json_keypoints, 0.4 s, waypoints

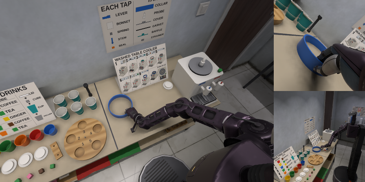R 571 -11 27, 39 1 -92, 92 1 39, 2, tips 13 32 104, 19 47 105, 6 47 105, -8 34 51, -18 34 46. Base. Camera 230 212 988, 40 -35 -85, -63 -77 2
{"arm": {"points": [524.6, -11.2, 137.6, 560.9, -10.6, 22.7, 581.2, -10.4, 31.2], "thumb": [12.5, 32.2, 104.0], "index": [19.3, 46.9, 105.1], "middle": [5.6, 46.7, 105.5], "ring": [-8.0, 33.5, 51.5], "little": [-17.7, 33.7, 46.3]}, "base": [0.0, 0.0, 0.000]}

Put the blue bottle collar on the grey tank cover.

{"arm": {"points": [524.5, -11.5, 149.5, 561.9, -10.9, 35.1, 580.3, -10.7, 42.8], "thumb": [13.8, 45.7, 99.0], "index": [18.5, 40.4, 102.2], "middle": [4.8, 40.0, 102.2], "ring": [-7.9, 33.5, 48.8], "little": [-17.8, 33.6, 43.6]}, "base": [-0.1, -0.1, 0.000]}
